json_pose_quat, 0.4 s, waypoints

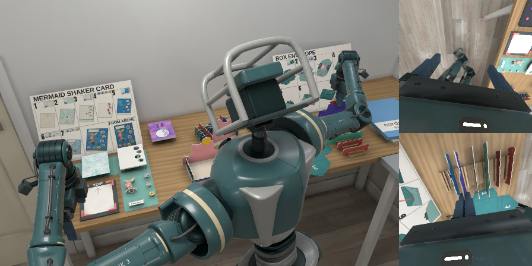R 147 -764 158, 0 0 -100, -86 51 0, 2. L 310 379 300, 1 0 -100, 75 -66 1, 110. Base. Camera -359 585 1005, 57 -56 -60, -72 -69 -4
{"right": {"position": [0.147, -0.764, 0.158], "rotation": [0.000, -0.496, 0.868, 0.001], "gripper": 0.002}, "left": {"position": [0.310, 0.379, 0.300], "rotation": [0.001, 0.911, 0.413, 0.003], "gripper": 0.110}, "base": [0.000, 0.000, 0.000]}

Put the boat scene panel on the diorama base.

{"right": {"position": [0.219, -0.624, 0.183], "rotation": [-0.001, -0.496, 0.868, 0.002], "gripper": 0.000}}
